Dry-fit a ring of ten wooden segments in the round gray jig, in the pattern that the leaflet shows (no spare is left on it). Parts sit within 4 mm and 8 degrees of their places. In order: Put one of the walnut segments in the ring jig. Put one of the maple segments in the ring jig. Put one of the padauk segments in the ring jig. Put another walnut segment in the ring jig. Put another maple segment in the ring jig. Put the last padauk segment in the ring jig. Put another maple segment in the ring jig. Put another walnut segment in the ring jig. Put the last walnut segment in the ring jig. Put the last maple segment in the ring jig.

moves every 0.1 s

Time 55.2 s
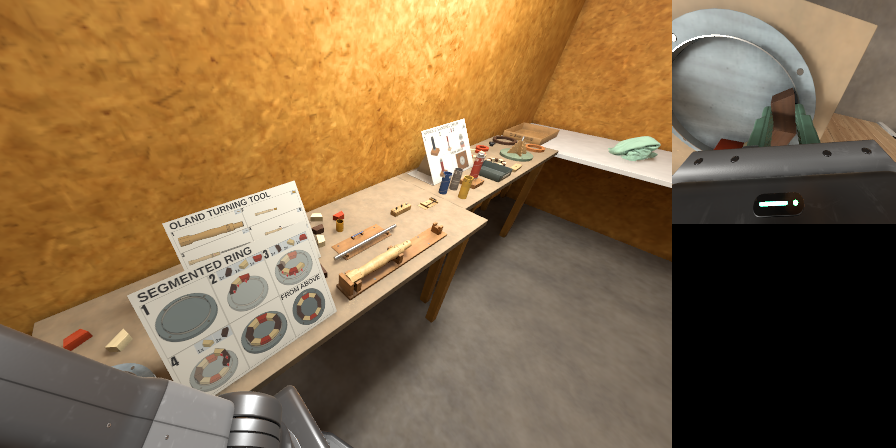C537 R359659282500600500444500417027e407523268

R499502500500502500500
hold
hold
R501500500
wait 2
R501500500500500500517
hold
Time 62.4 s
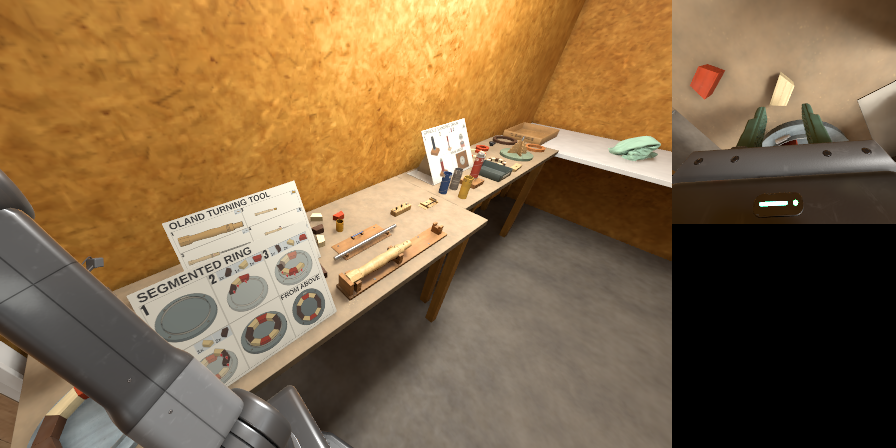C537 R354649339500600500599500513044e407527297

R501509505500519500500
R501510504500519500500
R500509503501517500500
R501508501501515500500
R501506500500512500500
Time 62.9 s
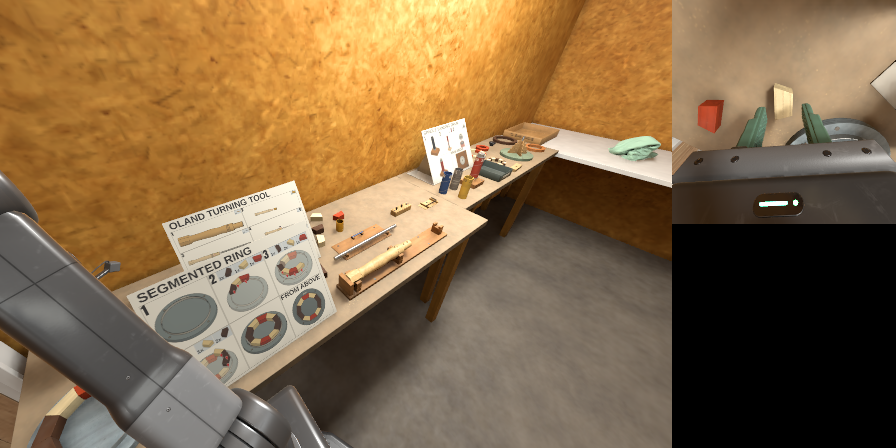C537 R353654341500600500598500480044e404529299

R501503500500508501500
R501501500500504501500
hold
hold
hold
R500514497
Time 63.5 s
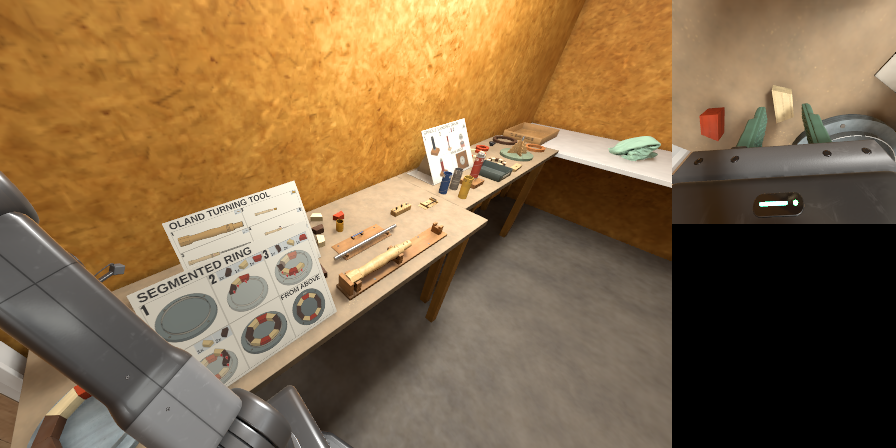C537 R353655341500600500596500472044e403530299

R499527496
R499524496
R500512498500499500500
hold
hold
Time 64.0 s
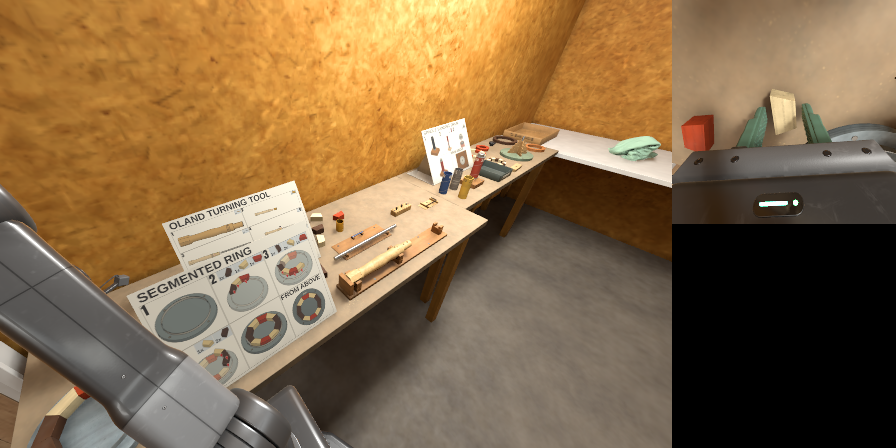C537 R353664340500600500596500473044e398534301

R501499500500500500460
R501499500500500500460
R501499500500500500460
hold
hold
R501500500500500500473
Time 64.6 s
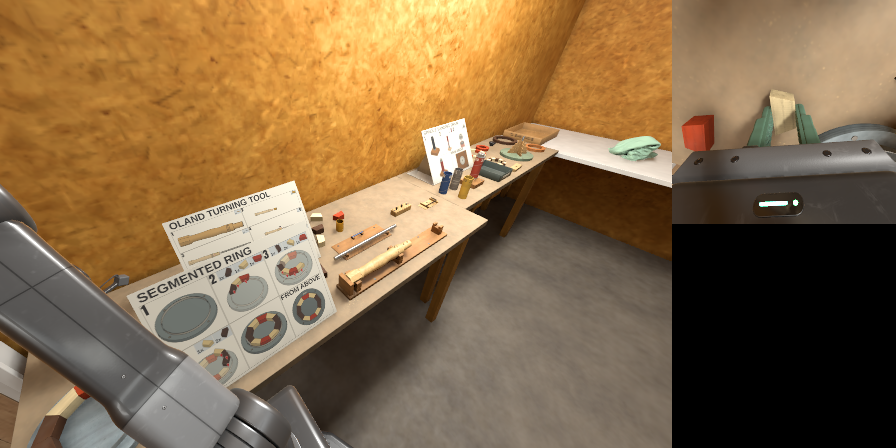C537 R353664340500600500596500473027e398534301

hold
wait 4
R501487499
R502475499500498501500
R502470498500491501500
R503472496500485500500
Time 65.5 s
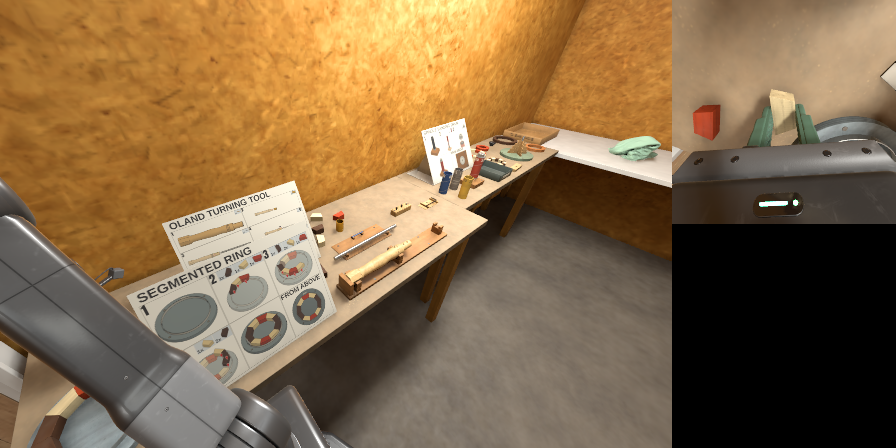C537 R353656340499600500598501479027e402530299

R503474492500482500500
R504475488500481500500
R506478484500481500500
R507481481500481500500
R508484478500481500500
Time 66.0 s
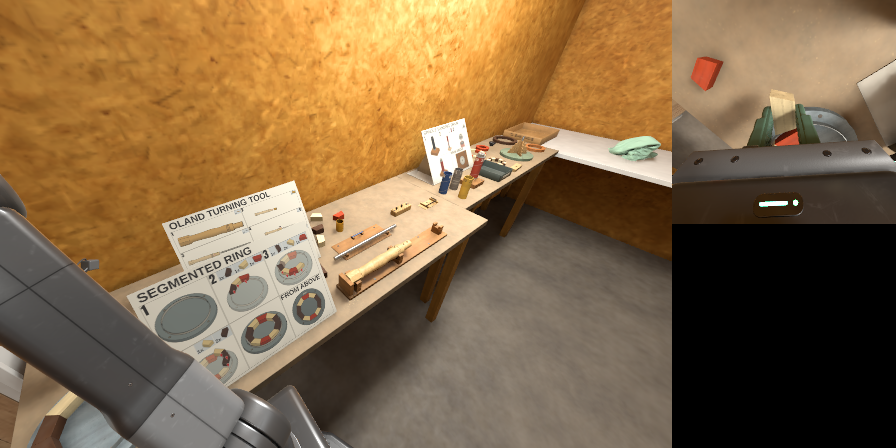C537 R355644333499600500599501514027e411523292

R508488477500481500500
R508492476500481500500
R508495474500481500500
R509497473500481500500
R509498474500481500500
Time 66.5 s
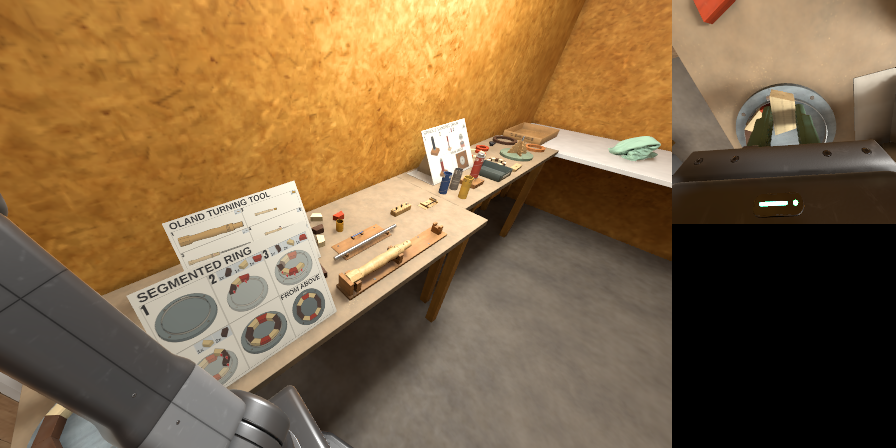C537 R358640319499600500588500548027e417518285

R509499474500481500500
R509500474500481500500
R509500474500481500500
R508499474499481500500
R508499474499481500500
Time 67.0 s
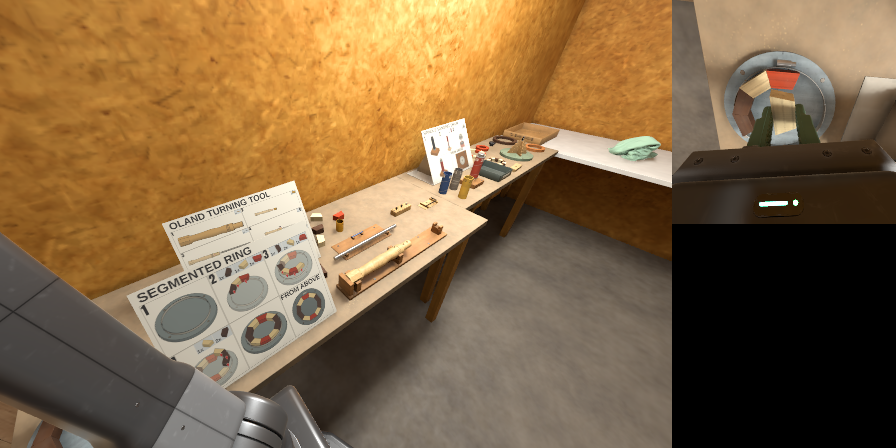C537 R362640305499600500565500576027e422515278

R509500474500481500500
R509500474500481500500
R509501474500481500500
R508503474500481500500
R509505475500482500500
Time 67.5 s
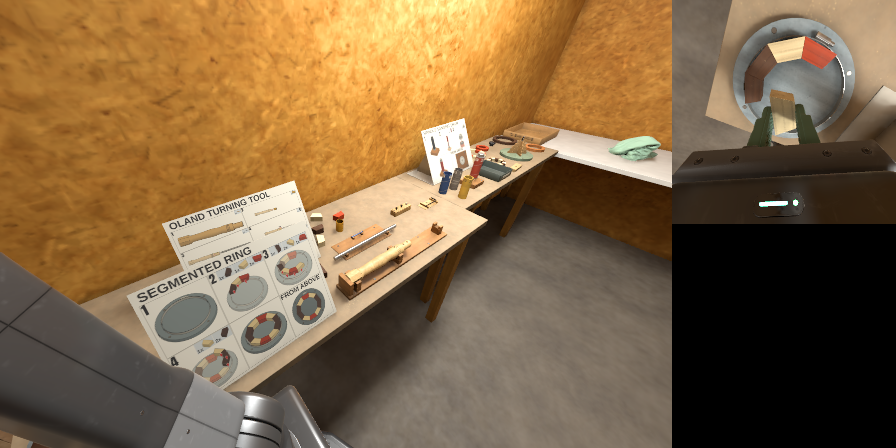C537 R366641291499600501535500594027e425513272

R508507476500482500500
R508510477499481500500
R507513481499482500500
R505514486500485500500
R503513492500489500500
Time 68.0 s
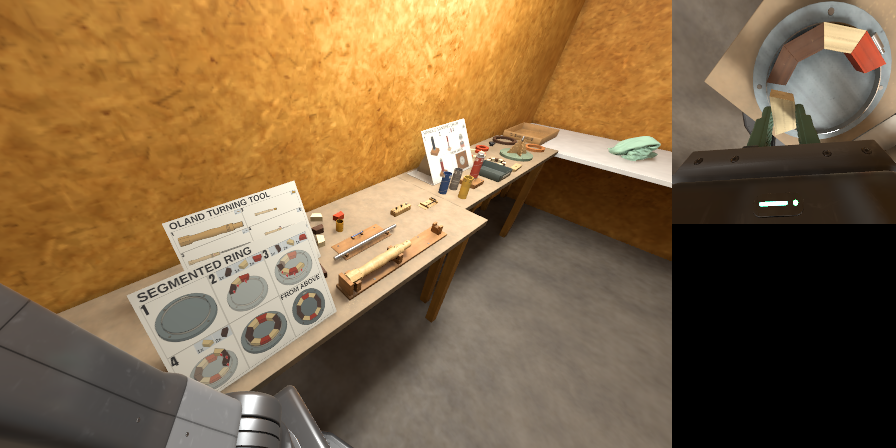C537 R369647280499600500503500600027e424514268

R502510496500492500500
R501505499500496500500
hold
hold
hold
R500505501
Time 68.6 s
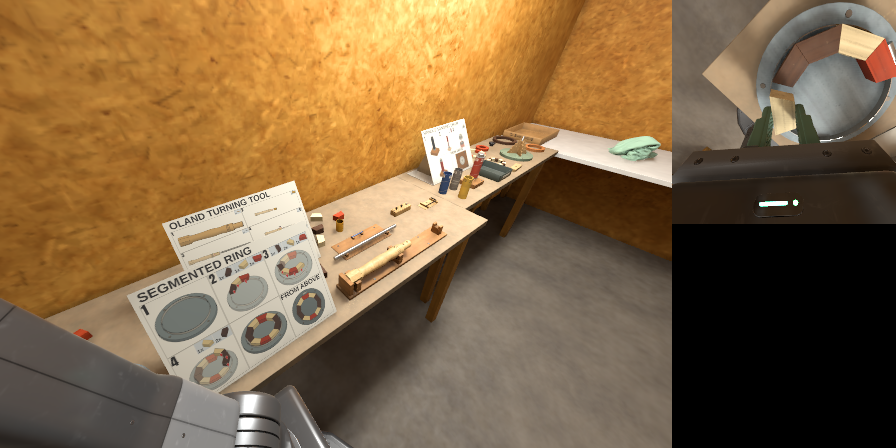C537 R370650279500600500495500600027e421515267

R500511502
R500517501
R500518500
R500515499500502500500
R500509499
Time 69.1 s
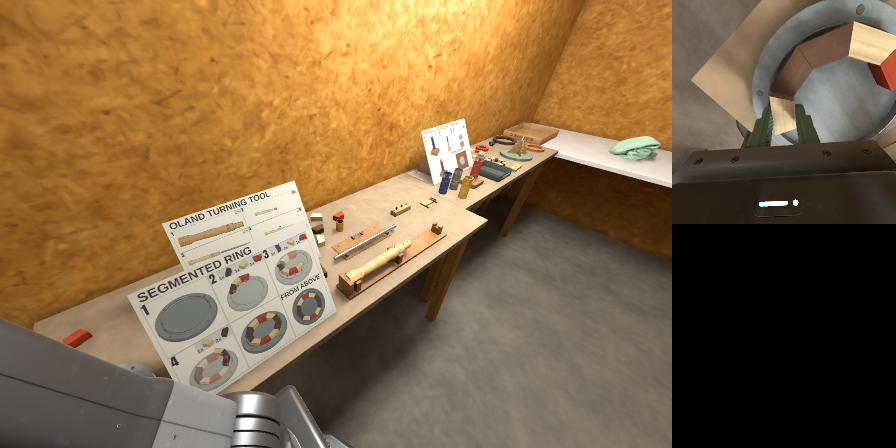C537 R369658279500600500496500600027e413519266

R500504499500502501500
R500502500500502501500
R500501500
hold
hold
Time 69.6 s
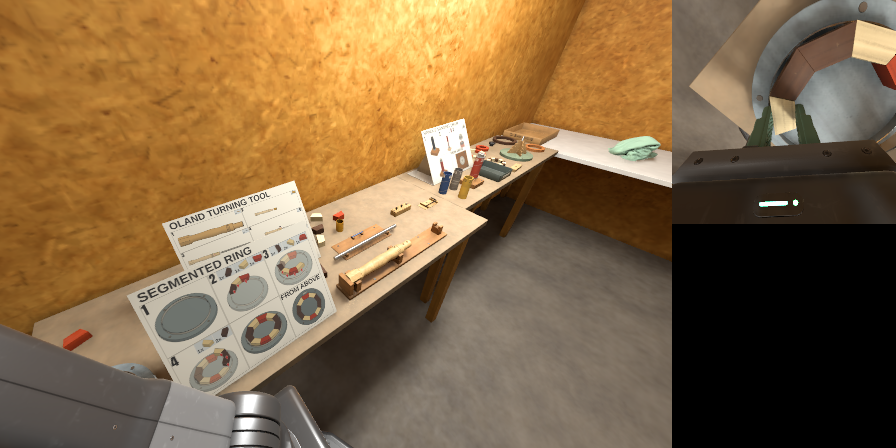C537 R369660279499600501499499600027e412520266

hold
R501500500499500500517
hold
hold
hold
hold
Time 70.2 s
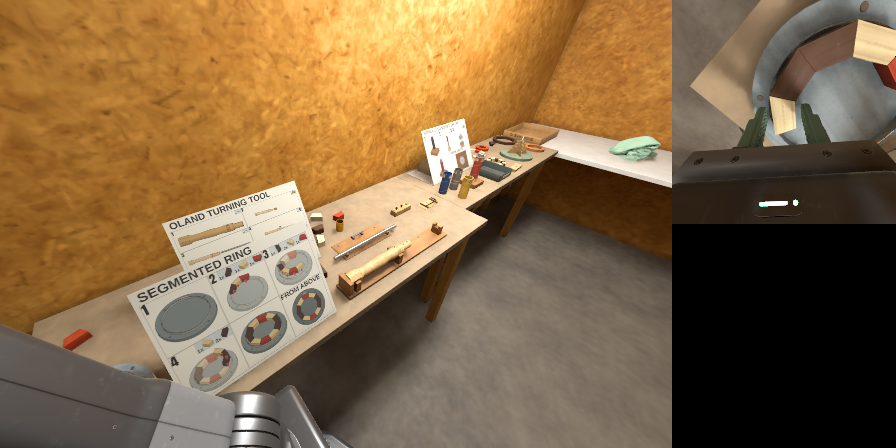C537 R369660278499600500499500600044e412520266

hold
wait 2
R501487501
R500474502500499500500
R495463509501493500500
R487461518501487499500
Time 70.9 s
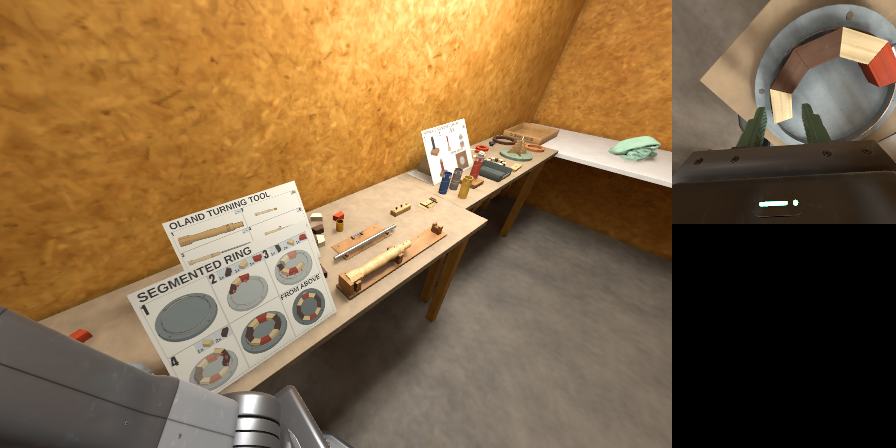C537 R368653279499600500497500600044e420516268

R479468529500485499500
R474479537500484500500
R470489541500484500500
R469496542500485500500
R469499542500485500500
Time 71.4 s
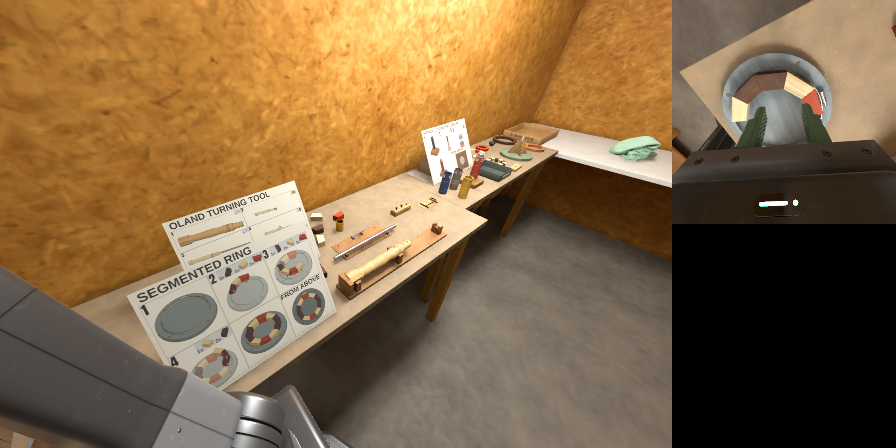C537 R353640299500600500466500594044e416517276

R469499542501484500500
R469499543501484501500
R470500543500484501500
R470500542500485500500
R470501542501485500500
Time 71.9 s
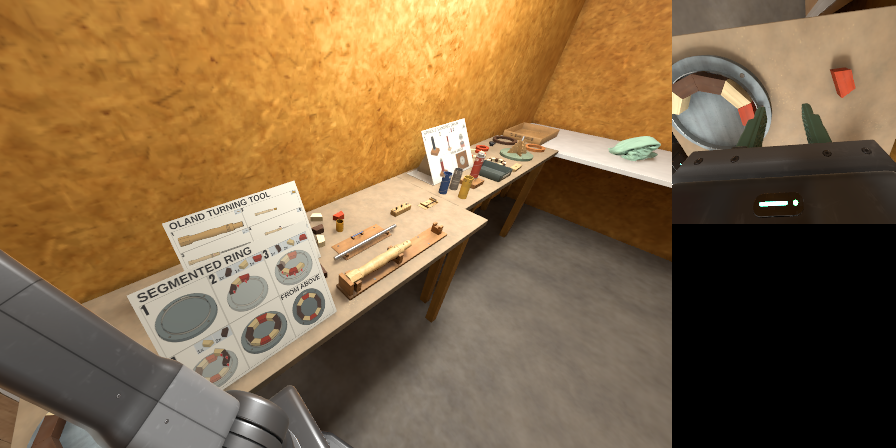C537 R337640322500600499440501580044e403527287

R470506541501484501500
R472513539500484501500
R477521532500486500500
R483526524501488500500
R491524513501491501500
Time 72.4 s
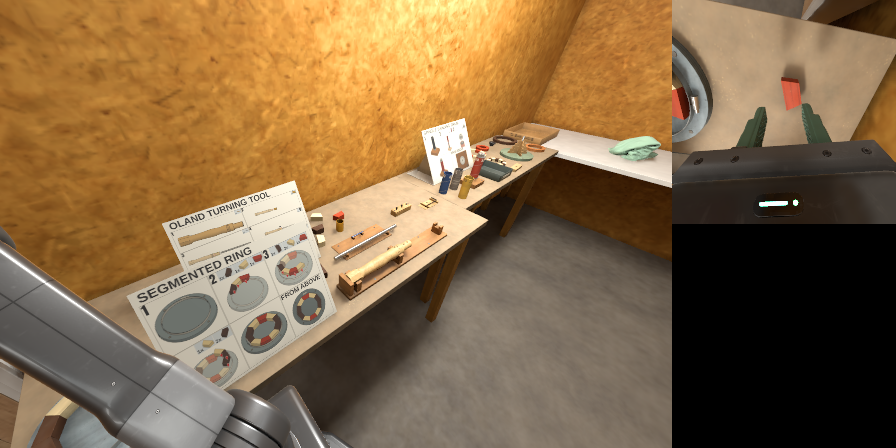C537 R324647340501600499422501563044e389541299

R497518506500494501500
R500509502500496501500
hold
R501499499
hold
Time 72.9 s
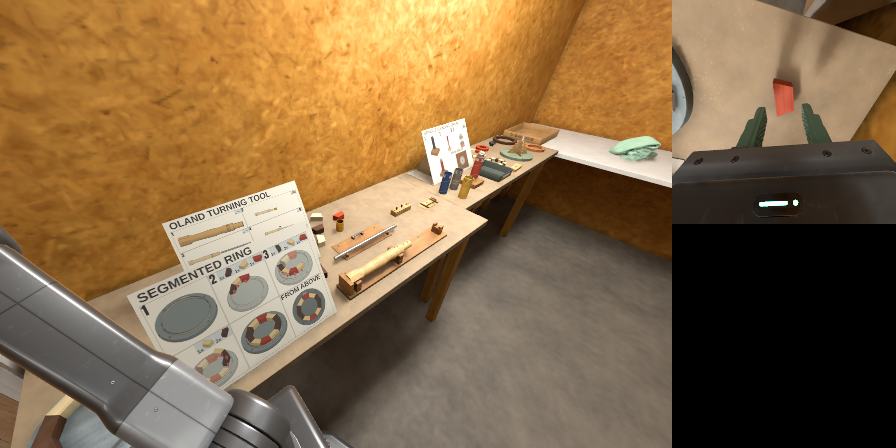C537 R322654343500600500417500556044e387544300

hold
hold
R500516498
R499530497500501500500
R499527498
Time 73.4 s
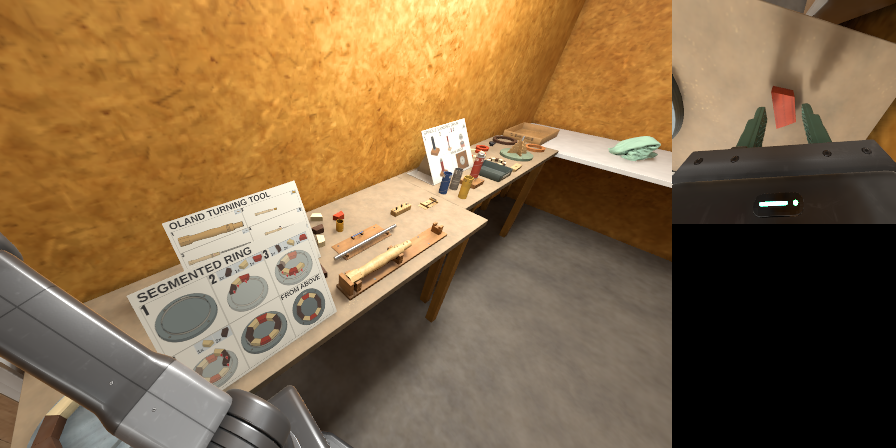C537 R322661342500600500417500556044e384548301

R500512500
R502503500
hold
R501499500
R500499500500500500460
R501499500500500500460
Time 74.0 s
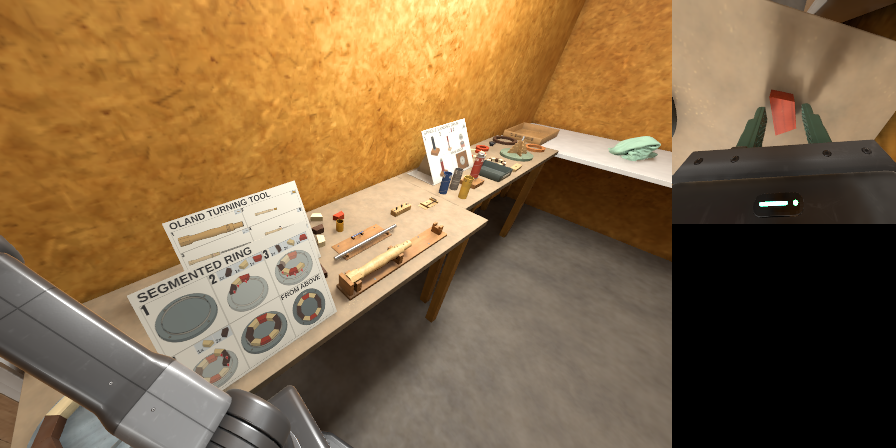C537 R321665342500600500417500556044e383550301

R501499500500500500460
hold
R501499500500500501472
hold
hold
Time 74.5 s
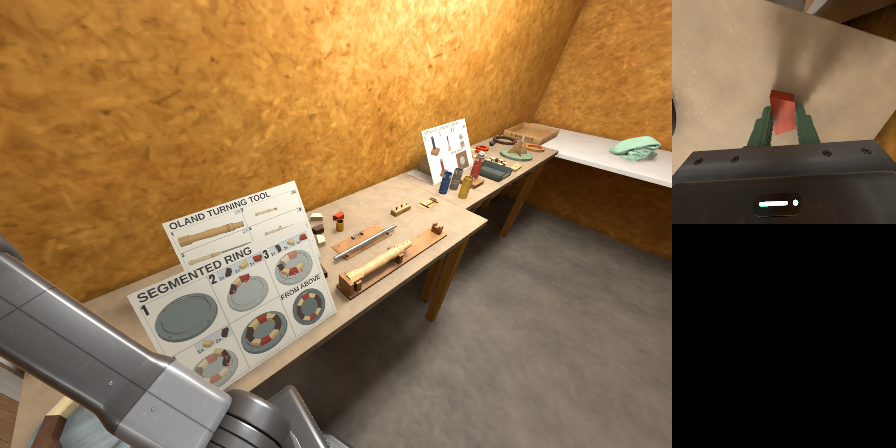C537 R321664342500600500417500556027e383549301

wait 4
R501487499
R502473498
R507459494500502500500
R514454488500504499500
R523457479500505499500
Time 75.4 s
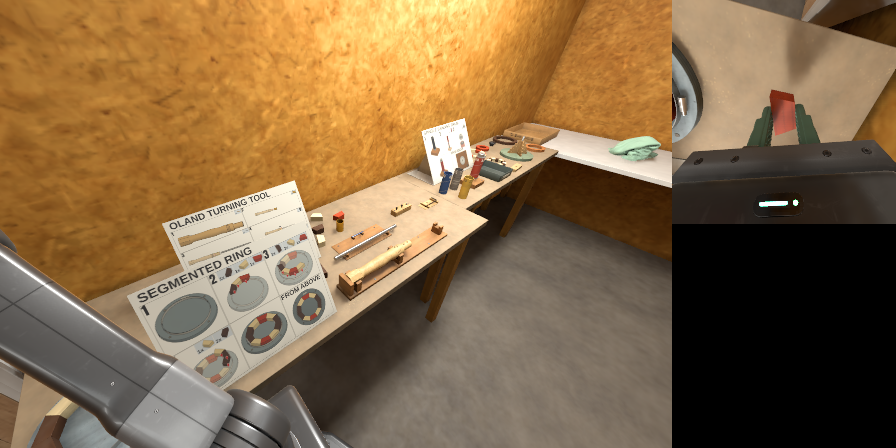C537 R324649339500600500419500559027e390540298

R531467471500505500500
R537481465500505500500
R539492462500505500500
R540498461500504499500
R541499461500504499500
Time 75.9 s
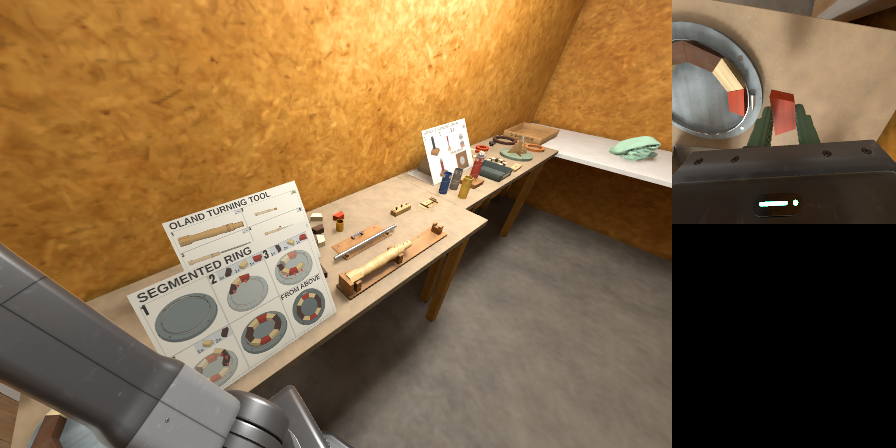C537 R342640321500600501425499566027e406524286

R541499461499505500500
R541499461499505500500
R540499462500505500500
R540500462500504500500
R540502462499504500500
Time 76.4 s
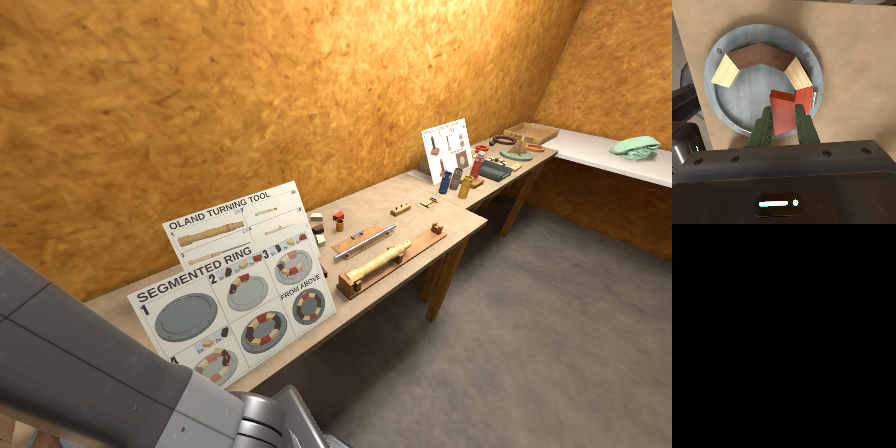C537 R361640302500600501430499572027e423515276

R539506463499505499500
R535512467499505499500
R529518472500504500500
R518519482
R510517492499501500500
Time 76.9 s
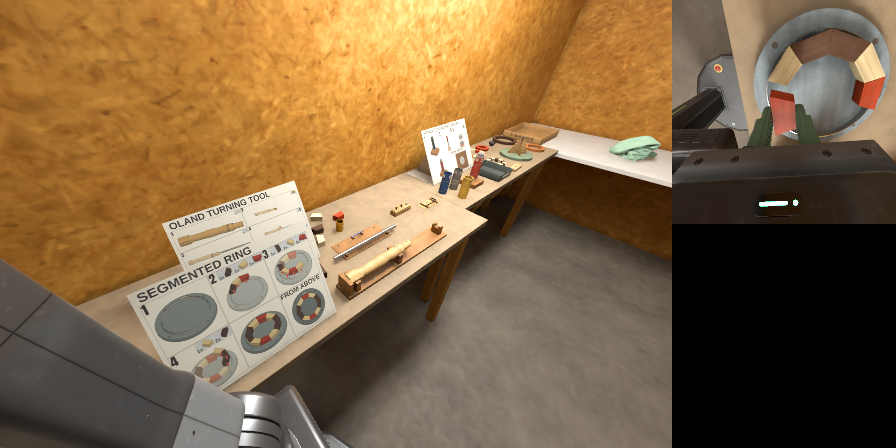C537 R378647284500600501436499577027e429512269

R504510498499501500500
hold
hold
hold
R500505501500501500500
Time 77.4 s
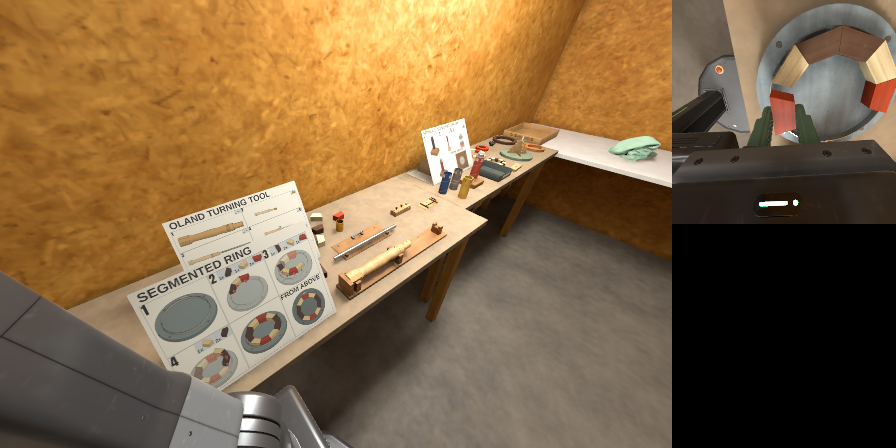C537 R379650283500600500437500578027e427513269

R499512501
R499518500500501500500
R500519500500501500500
R501514499500502500500
R501508498500503500500
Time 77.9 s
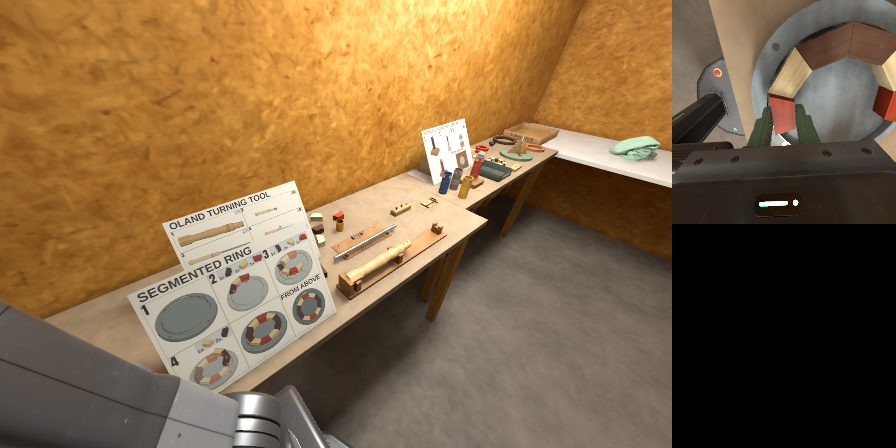C537 R379659282500600500440500580027e418517268

R501504498
R500502499500502500500
R500501500
R500501500
hold
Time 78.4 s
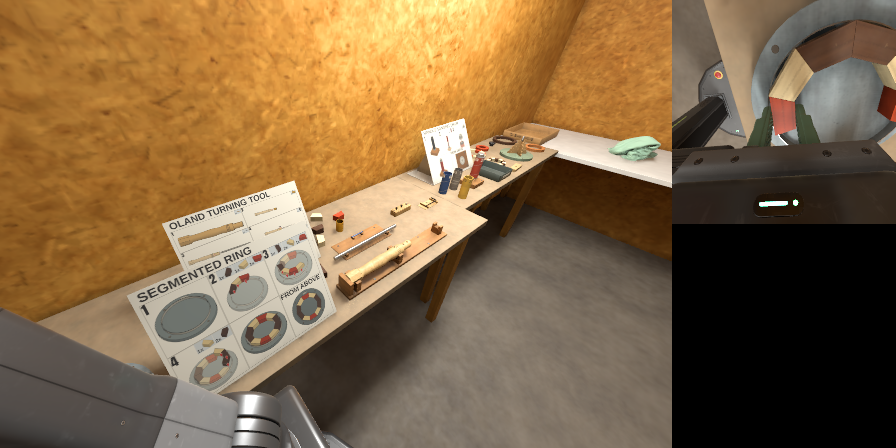C537 R379660282500600500441500581027e416518268

R501500500
hold
hold
R501500500500500500517
hold
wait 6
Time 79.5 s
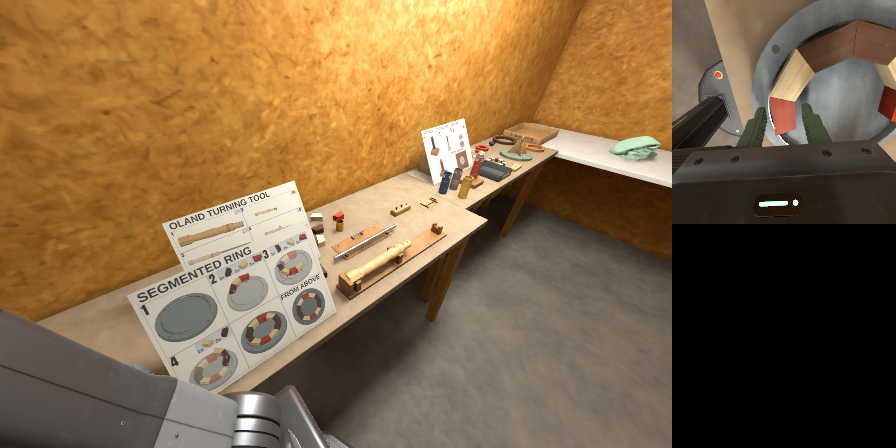C537 R379660282500600500442500581044e416518268

R501488501
R501474500
R501461500
R501453500
R501449501
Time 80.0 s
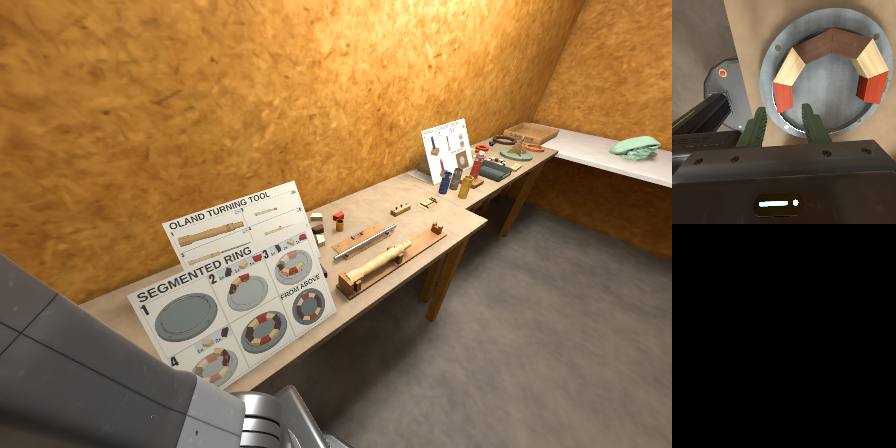C537 R379642282500600500442500581044e432511269

R501448501
R501449500
R501449500
R500449500
R500449500
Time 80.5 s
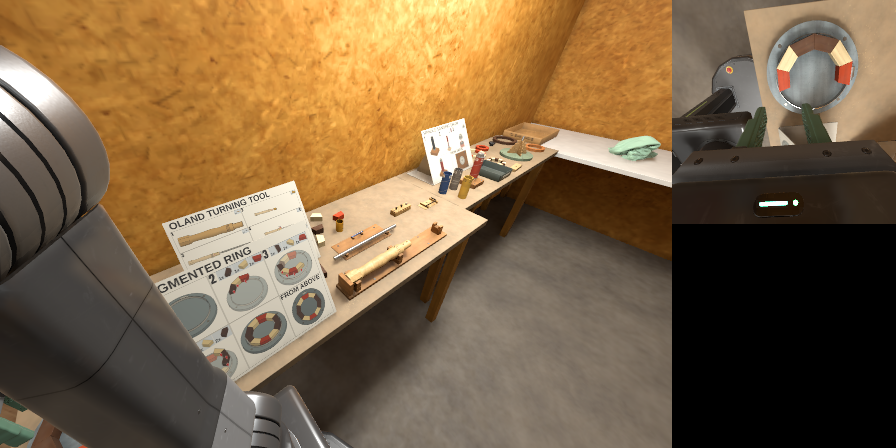C537 R379614282500600500442500581044e455507270

R500449500
R501449501
R500453501
R500459500
R500469500
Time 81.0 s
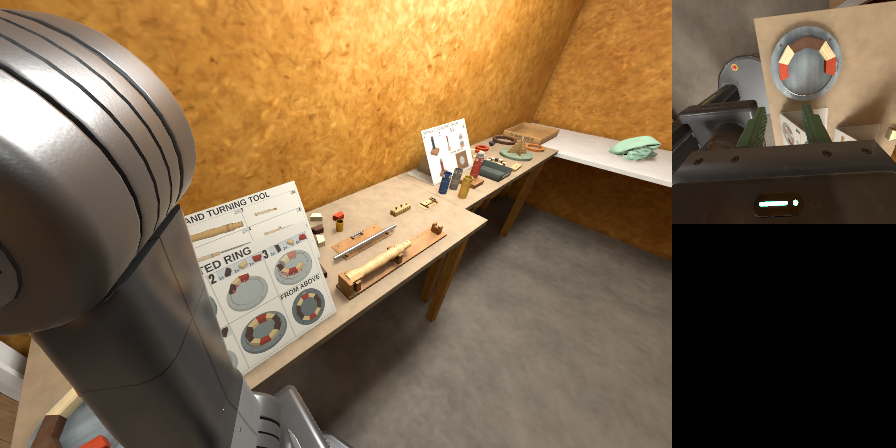C537 R379590282500600500442500581044e467507271

R500479500
R500490501
R500497501
hold
R500500500
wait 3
R500500501
hold
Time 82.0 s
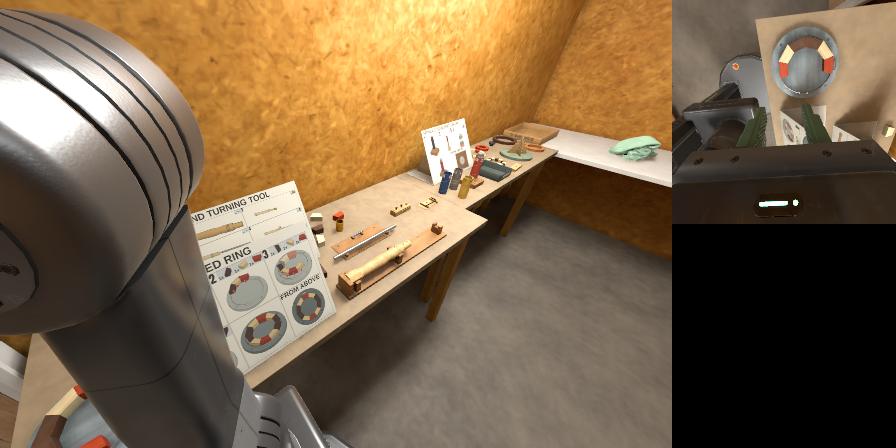C537 R379586282500600500441500581044e468507271

R500500500
R500500500
hold
B500497500
B500489500
B500478500
B500466500
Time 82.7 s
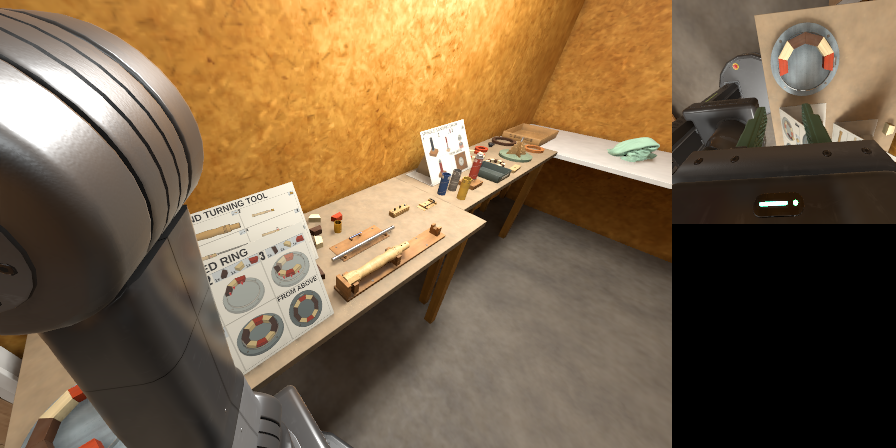C537 R379586282500600501441500581044e469507272

B500455500
B500447500
B500441500
B500436500
B500434500
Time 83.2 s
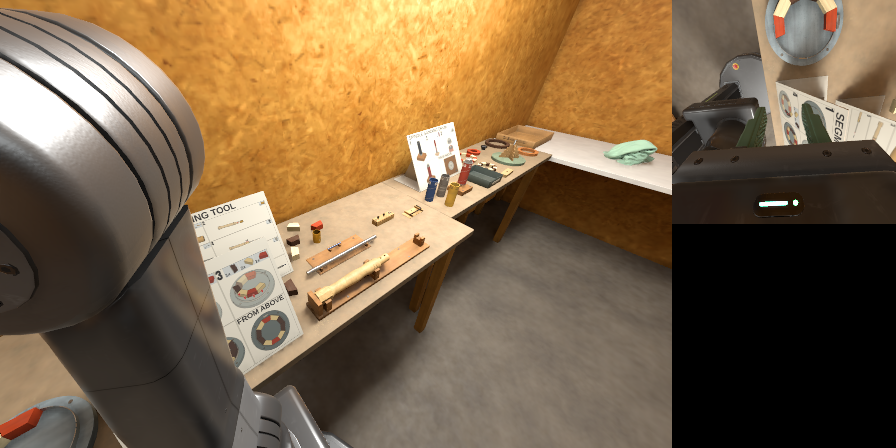C537 R379586282500600500442500581044e468507271

B500434500
B500437500
B500441500
B500448500
B500457500
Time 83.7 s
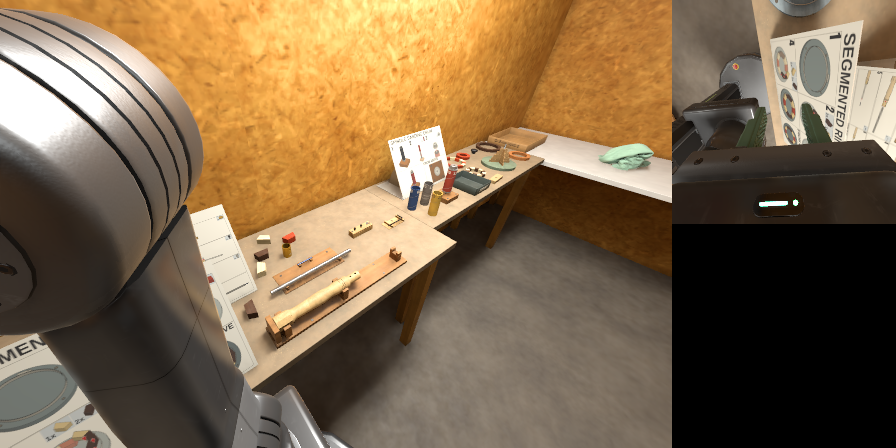C537 R378586282500600500441500581044e468507271

B500467500
B500478500
B500490500
hold
hold
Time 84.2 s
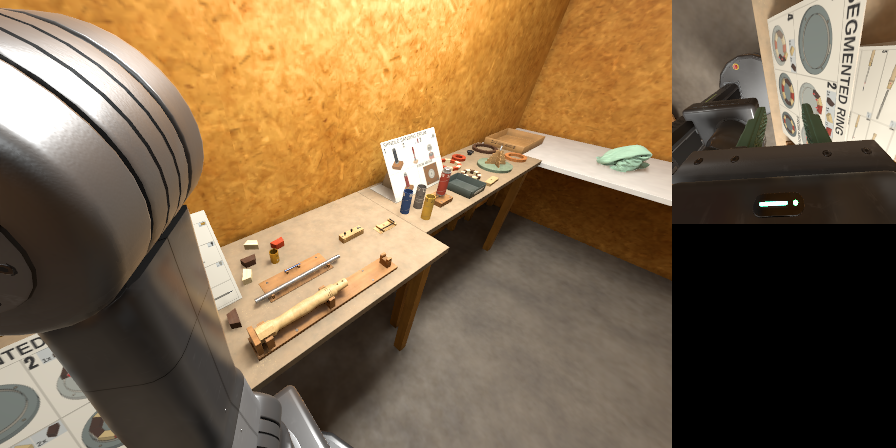C537 R378586282500600500441500581044e468507271

hold
hold
R505500512499504500500
R510501524498509501500
R516501537497514501500
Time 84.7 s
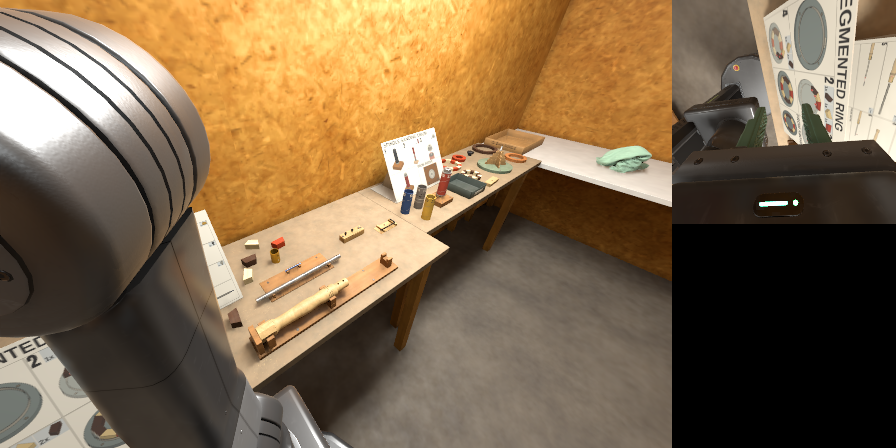C537 R380586285500600499445501583044e469507271

R520501545497517501500
R521501548497518501500
R522501548497518500500
R523501548497519500500
R523502548497519500500
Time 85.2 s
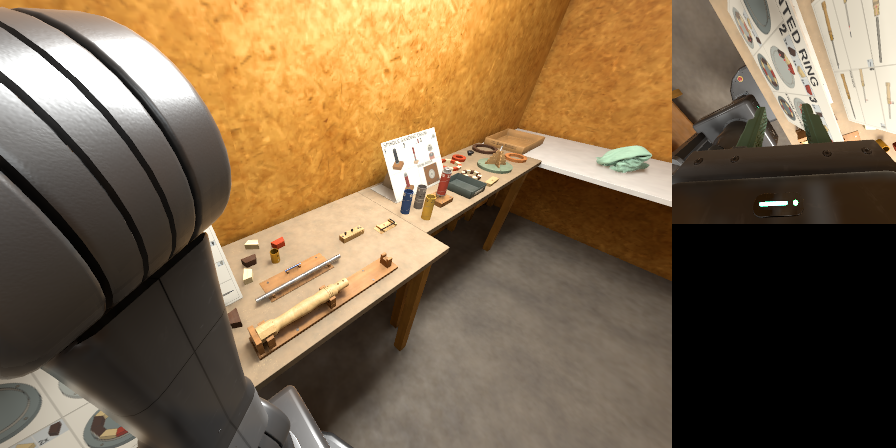C537 R392587311496600492477507597044e471507268

R523502548497518499500
R522502548496518499500
R522502548496519499500
R523502548497519498500
R522502549497518498500
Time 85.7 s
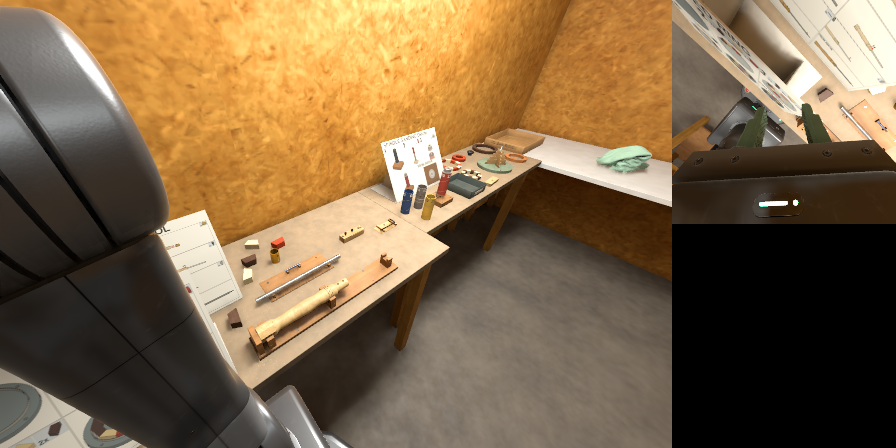C537 R405588336494599486511514598044e462507272

R522504549496518498500
R521507548496518498500
R519511547496518498500
R518515547496519497500
R517519546496519497500
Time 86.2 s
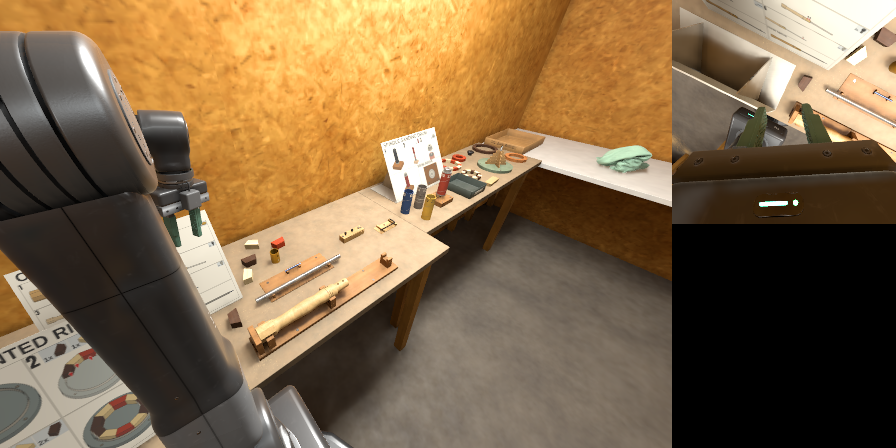C537 R416592362491598481544521587044e452509289

R515523544495518497500
R514526543495517497500
R512530541496518497500
R510533538496518497500
R509536534495518497500
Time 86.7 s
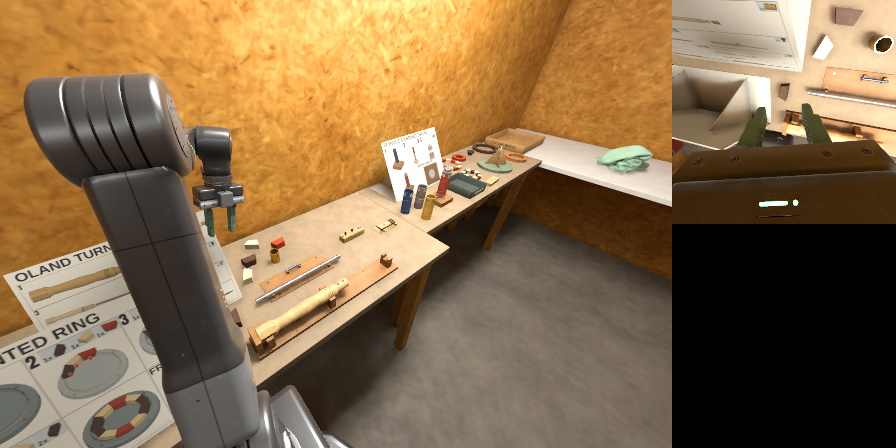C537 R423605382489596475569525568044e446517314

R508539532495517496500
R507542528495517496500
R505545524495518496500
R504547520496518496500
R503547516496517496500
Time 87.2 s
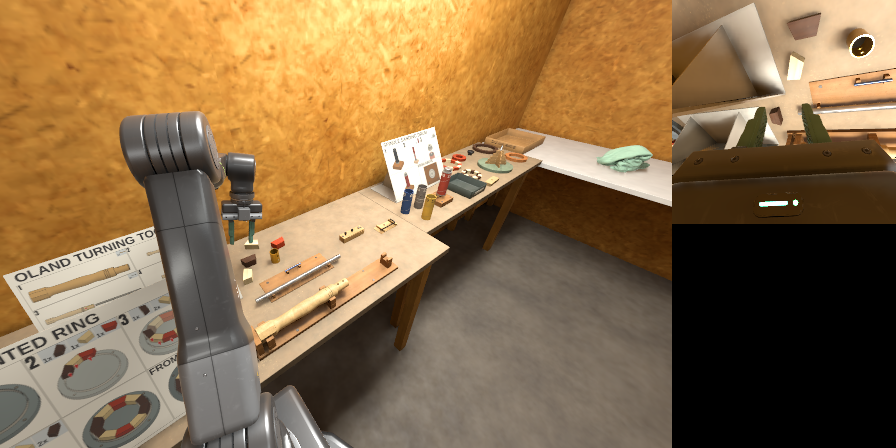C537 R427631399486594469590525536044e443531336

R502545510495515496500
R501541506496514496500
R500531502497511497500
R500520500498507498500
R500510499
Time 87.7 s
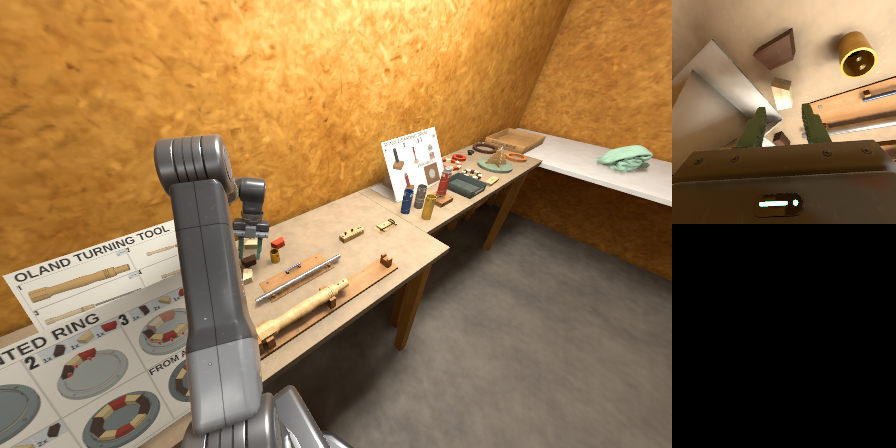C537 R428649403484592465597522514044e442542347

R500503499500501500500
hold
hold
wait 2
R499498497
hold
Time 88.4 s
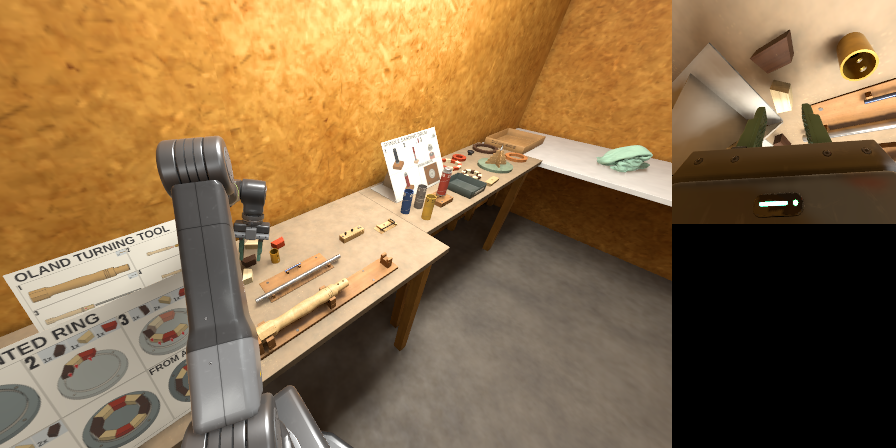C537 R427651403484592465597522512044e442542348

hold
hold
R496511493500497501500
R492522487500495501500
R492525487
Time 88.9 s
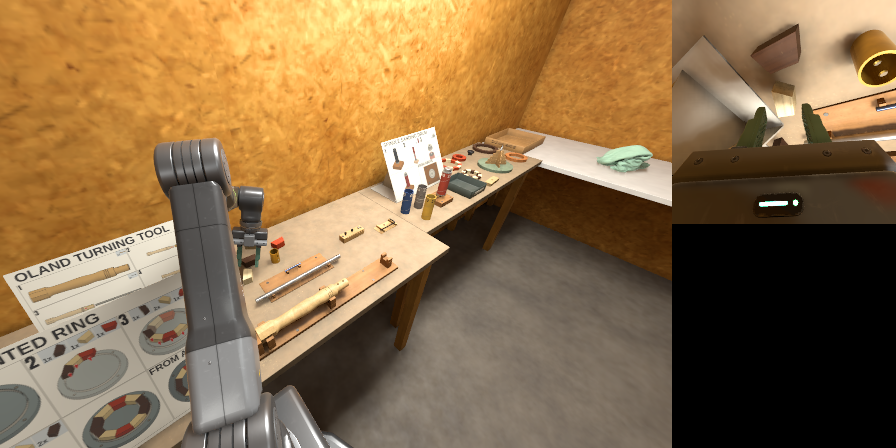C537 R425657399485592464596522516044e440544348

R495520490
R498514493
R499509495
hold
hold
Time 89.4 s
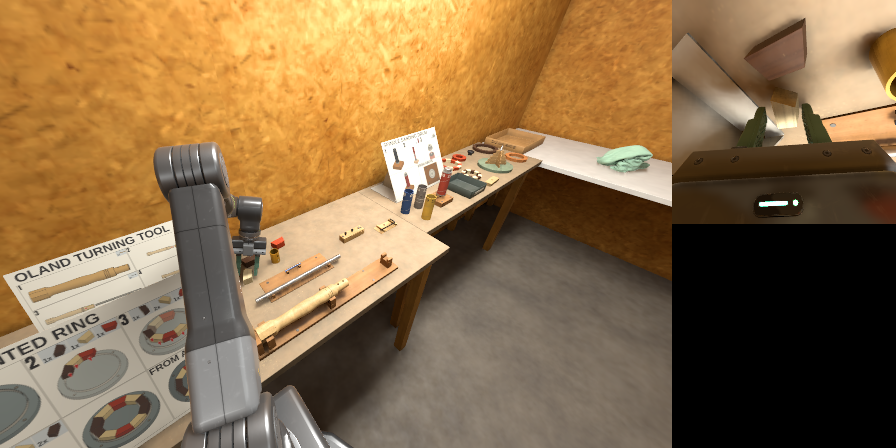C537 R424663397485592464596522516044e438546350

R500499499500500500460
R500499499500500500460
R500499499500500500460
hold
R500499499500500500464
hold
